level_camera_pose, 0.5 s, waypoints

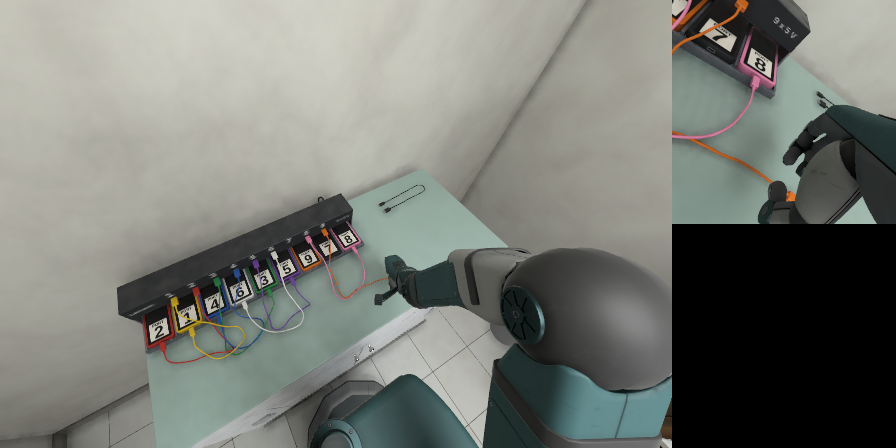R 166 730 305, 4 100 1, -8 0 100, 12, tips 17 28 107, 17 66 108, 7 44 74. Base. Head 60 55. Camera 784, 0 82 57, 100 0 0
R542683326504600501492500600012t500500500i500500500m500500500 B500500500 E500500

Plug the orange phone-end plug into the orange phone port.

R541683326504600501492500600011t499500500 B566500500
